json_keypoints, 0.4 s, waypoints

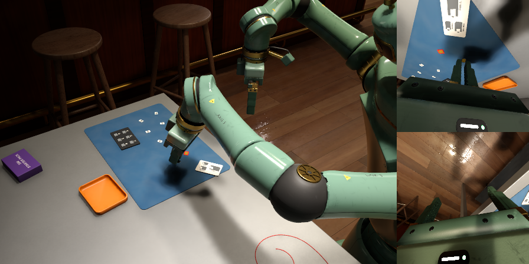R 513 -129 79, 0 0 -100, 0 100 0, 110. L 688 94 36, 31 -13 -94, 34 94 -1, 8. Camera 548 787 645, 10 -79 -60, -99 -12 0
{"right": {"points": [513.4, -129.3, 198.7, 513.2, -194.3, 78.6, 513.4, -64.3, 78.7]}, "left": {"points": [650.9, 109.6, 149.5, 693.3, 107.6, 36.3, 683.5, 80.9, 36.7]}}

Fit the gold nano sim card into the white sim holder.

{"right": {"points": [514.1, -129.2, 198.7, 514.0, -194.3, 78.7, 514.0, -64.3, 78.7]}, "left": {"points": [654.0, 115.0, 151.0, 688.8, 99.5, 36.3, 669.1, 78.7, 36.7]}}
